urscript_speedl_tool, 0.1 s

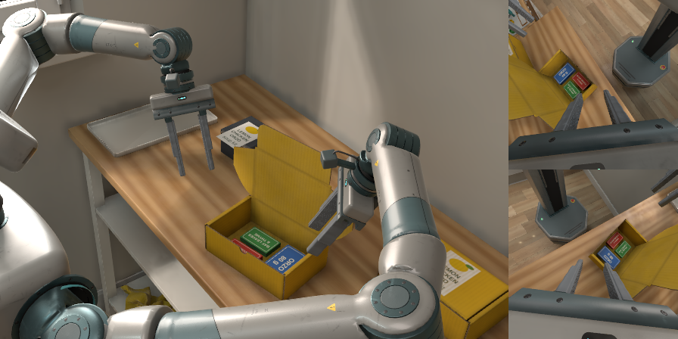R 141 839 943, -40 90 17, 11 -14 98, 51. L -99 840 1159, 21 90 -38, -97 14 -21, 51. Base. Camera 1034, 2 59 81, 100 -3 0

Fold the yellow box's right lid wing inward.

speedl(in_tool([-0.059, 0.013, -0.023, -0.22, 0.41, 0.45]), a=5) # right
rq_move(153) # right
speedl(in_tool([0.005, -0.051, -0.044, 0.27, 0.28, -0.60]), a=5) # left
rq_move(159) # left
set_base([0.000, 0.000, 0.00])
